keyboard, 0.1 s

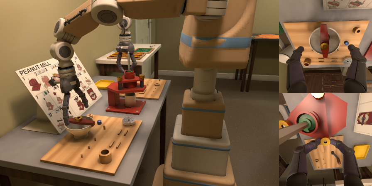R -73 295 1061, 0 100 0, -91 0 41, 21, tips 0 -19 146, 0 18 146. L -247 364 728, 10 99 -3, 25 0 97, 126, tips 0 72 146, 0 -71 147. Base. Camera 478, -1 37 93, 100 2 0

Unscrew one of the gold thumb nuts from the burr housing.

R> e7 z3 thumb 0 -2 0 index 0 2 0
